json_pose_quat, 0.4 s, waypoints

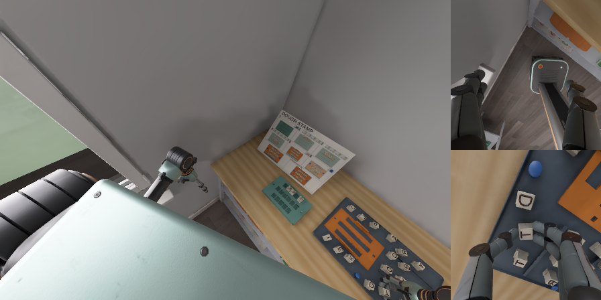R 265 -603 33, 0 0 -100, 100 2 0, 21, tips 0 -19 146, 12 18 147, -12 19 146. L 321 290 154, 0 0 -100, 0 -100 0, 126, tips 0 75 145, 12 -74 147, -12 -74 147. Base. Camera 119 27 844, 54 23 -81, 39 -92 0
{"right": {"position": [0.265, -0.603, 0.033], "rotation": [0.001, -0.701, -0.713, 0.001], "gripper": 0.021, "thumb": [0.000, -0.019, 0.146], "index": [0.012, 0.018, 0.147], "middle": [-0.012, 0.019, 0.146]}, "left": {"position": [0.321, 0.290, 0.154], "rotation": [0.000, 1.000, 0.000, -0.001], "gripper": 0.126, "thumb": [0.000, 0.075, 0.145], "index": [0.012, -0.074, 0.147], "middle": [-0.012, -0.074, 0.147]}, "base": [0.000, 0.000, 0.000]}

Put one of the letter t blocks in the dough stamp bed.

{"right": {"position": [0.264, -0.604, 0.046], "gripper": 0.001, "thumb": [0.000, -0.003, 0.139], "index": [0.012, 0.006, 0.142], "middle": [-0.012, 0.007, 0.142]}, "left": {"rotation": [0.001, 1.000, 0.000, -0.001]}}
